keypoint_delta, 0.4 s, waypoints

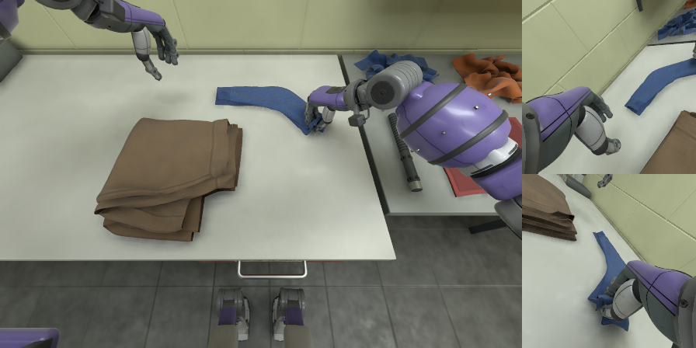R 146 434 391, -6 100 6, -68 -9 73, 8, tips 15 33 125, 21 54 126, 4 56 125, -12 54 122. L -218 289 429, 0 100 0, -35 0 -94, 43, tips 15 -18 124, 21 -76 125, 4 -76 125, -13 -76 121. Base. Head 0 62. Camera 1252, 0 88 47, 100 0 0

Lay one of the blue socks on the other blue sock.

R500501501494499504505501493t500506500i500493498m500492500r500494499 L500500500499500496502500504t500500500i500500500m500500500r500500500 B500500500
